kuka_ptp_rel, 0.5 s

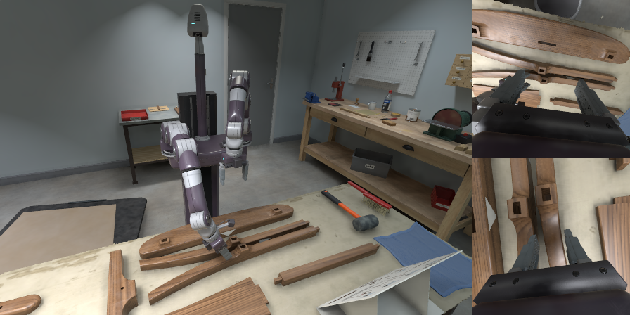R joints 1 75 6 61 37 46 56, 561 -97 798, -4 44 -90, 100 8 0, 48. L joints -28 21 14 97 0 48 28, 414 -1 1042, 0 0 -100, 0 100 0, 94. Torso joints 740. Base. Camera 1253 -367 1588, -82 37 -43, 40 92 3

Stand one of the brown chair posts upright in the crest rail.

R: PTP_REL {A1 -2.11, A2 6.87, A3 -0.47, A4 -5.70, A5 1.15, A6 -1.34, A7 0.78}
